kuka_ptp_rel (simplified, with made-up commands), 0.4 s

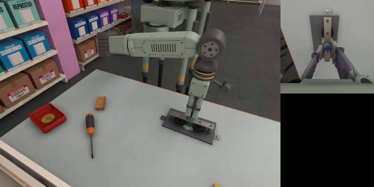R joints 6 106 -76 103 -71 100 3, 541 352 98, 0 0 -100, 99 13 0, 24. Torso joints 599. Base. Camera 1002 440 520, -64 -45 -63, -57 82 0

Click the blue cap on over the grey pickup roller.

PTP_REL {A1 0.00, A2 -0.04, A3 -0.05, A4 0.03, A5 -0.04, A6 -0.04, A7 0.00}
GRIP(0.0)
